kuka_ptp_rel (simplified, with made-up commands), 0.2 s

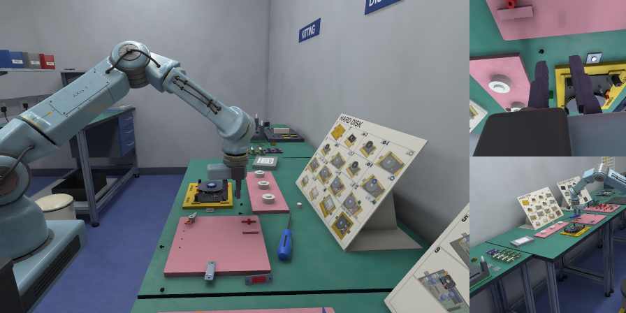R joints 42 53 -54 97 32 68 40, 204 -523 897, 1 0 -100, -12 99 0, 23. Torso joints 502. Base. Camera -508 -496 1219, 96 -3 -29, -3 -100 0

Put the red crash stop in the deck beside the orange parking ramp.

PTP_REL {A1 5.82, A2 2.30, A3 1.98, A4 -4.14, A5 0.10, A6 0.22, A7 -3.79}
